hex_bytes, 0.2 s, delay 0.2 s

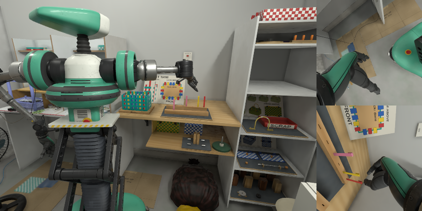R 317 290 1361, 64 77 2, -7 4 100, 7, tips 15 31 125, 15 62 126, 7 44 74, -10 40 66, -21 39 59. L -722 642 934, 0 87 -50, 2 -50 -87, 96, tips 15 12 123, 21 -106 124, 4 -106 125, -13 -107 122, -28 -104 102. Base. Camera 1281, 0 30 95, 100 0 0

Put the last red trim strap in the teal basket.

79F82594F8917BD8D3EF3800800800800800800800800800800800800800800800800800800800800800000800800800800800800800800800800800800800800800800800800
